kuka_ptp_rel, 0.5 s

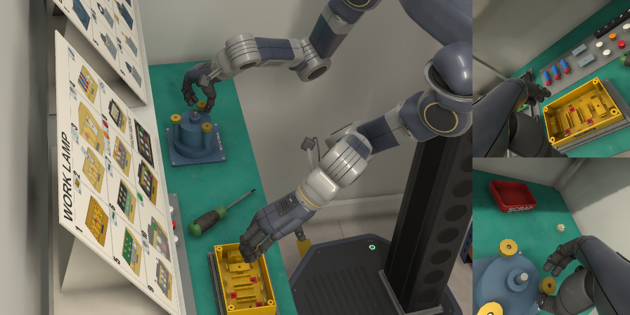R joints 44 26 -63 109 -13 -109 67, 451 -258 879, 0 0 -100, 59 -81 0, 31, tips 15 23 125, 24 70 126, 6 70 125, -10 40 66, -22 39 60. L joints -49 39 77 125 -18 -100 -44, 425 248 939, 0 0 -100, -100 0 0, 96, tips 15 12 123, 21 -106 124, 4 -106 125, -13 -107 122, -28 -104 102. Torso joints 581. Base. Camera 794 1168 2146, -21 -68 -70, -96 27 3

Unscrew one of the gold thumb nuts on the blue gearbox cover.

R: PTP_REL {A1 5.08, A2 -1.29, A3 -2.44, A4 2.19, A5 2.17, A6 4.82, A7 -7.69}
R: GRIP(15.9)
R: SET_thumb({thumb_x 1.5, thumb_y 10.6, thumb_z -2.9})
R: SET_index({index_x -0.4, index_y -10.8, index_z -1.7})
R: SET_middle({middle_x 0.2, middle_y -7.6, middle_z -1.5})
L: PTP_REL {A1 0.10, A2 0.11, A3 -0.17, A4 0.05, A5 -0.13, A6 -0.13, A7 -0.02}
